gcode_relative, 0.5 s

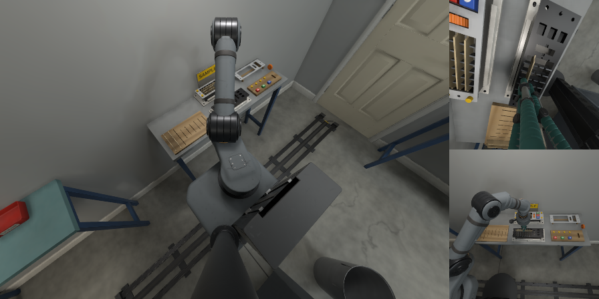R 525 -322 68, -1 4 -100, -49 -87 -4, 7. Base. Camera -14 129 799, 32 -27 -91, -64 -77 0

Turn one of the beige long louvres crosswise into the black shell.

G91 G1 X0.6 Y-0.5 Z-0.4 A0.0 B0.0 C0.0 S0.4
